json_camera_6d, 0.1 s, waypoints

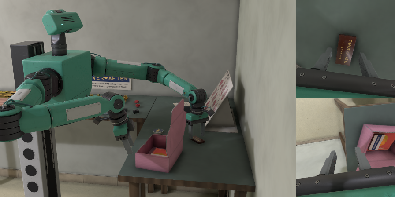R -72 193 1331, 29 86 42, 4 -45 89, 44. L 251 189 1731, 2 96 27, -87 15 -47, 63. Base. Camera 714, -1 -96 -29
{"right": {"position": [-0.072, 0.193, 1.331], "rotation": [-0.957, 0.239, 0.164, 0.041, -0.448, 0.893], "gripper": 0.044}, "left": {"position": [0.251, 0.189, 1.731], "rotation": [0.496, 0.223, -0.839, -0.868, 0.153, -0.472], "gripper": 0.063}, "base": [0.000, 0.000, 0.000]}

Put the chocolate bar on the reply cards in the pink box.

{"right": {"position": [-0.072, 0.193, 1.331], "rotation": [-0.957, 0.240, 0.161, 0.038, -0.448, 0.893], "gripper": 0.043}, "left": {"position": [0.250, 0.202, 1.736], "rotation": [0.484, 0.233, -0.844, -0.875, 0.151, -0.460], "gripper": 0.063}, "base": [0.001, 0.001, 0.000]}
